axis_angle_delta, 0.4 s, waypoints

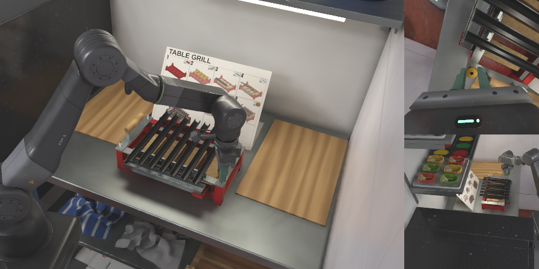R 318 -528 131, 0 0 -100, 97 26 0, 27. Base. Camera -566 -554 982, 78 8 -62, 15 -99 6

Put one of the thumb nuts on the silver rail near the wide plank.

position: 0.1 -0.3 -0.2; rotation: 0.84 0.53 -0.07 0.3; gripper: 0.1
base: 0.0 0.0 0.0
